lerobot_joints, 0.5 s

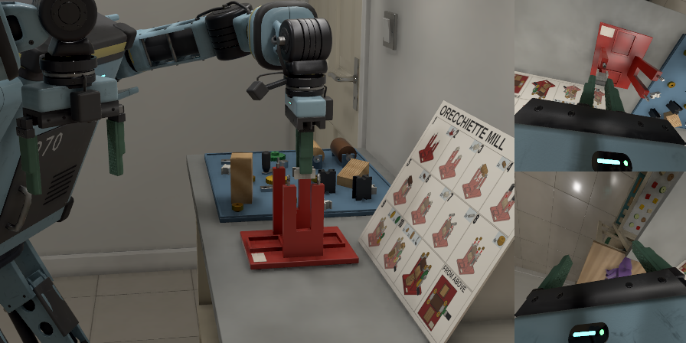R joints -10 105 58 115 -69 104 -112, 383 -401 253, 0 0 -100, 48 88 0, 110. L joints 129 -2 -98 53 -74 92 -100, 587 -19 180, 0 0 -100, -44 90 0, 18. Torso joints 422. Base. Camera 907 -1251 543, -30 91 -28, 95 31 -1
{"right_j1.pos": -10.1, "right_j2.pos": 105.3, "right_j3.pos": 58.0, "right_j4.pos": 115.5, "right_j5.pos": -68.9, "right_j6.pos": 103.9, "right_j7.pos": -112.2, "right_grip.pos": 100, "left_j1.pos": 128.8, "left_j2.pos": -1.9, "left_j3.pos": -98.1, "left_j4.pos": 52.8, "left_j5.pos": -74.1, "left_j6.pos": 91.7, "left_j7.pos": -99.9, "left_grip.pos": 17, "t1.pos": 422.2, "forward.pos": 0.0, "left.pos": 0.0, "turn_left.pos": 0.0}

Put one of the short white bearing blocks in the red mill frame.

{"right_j1.pos": -10.1, "right_j2.pos": 105.3, "right_j3.pos": 58.0, "right_j4.pos": 115.5, "right_j5.pos": -68.9, "right_j6.pos": 103.9, "right_j7.pos": -112.2, "right_grip.pos": 100, "left_j1.pos": 125.6, "left_j2.pos": -0.8, "left_j3.pos": -99.5, "left_j4.pos": 55.8, "left_j5.pos": -76.2, "left_j6.pos": 88.1, "left_j7.pos": -98.6, "left_grip.pos": 0, "t1.pos": 422.2, "forward.pos": -0.1, "left.pos": 0.0, "turn_left.pos": 0.0}
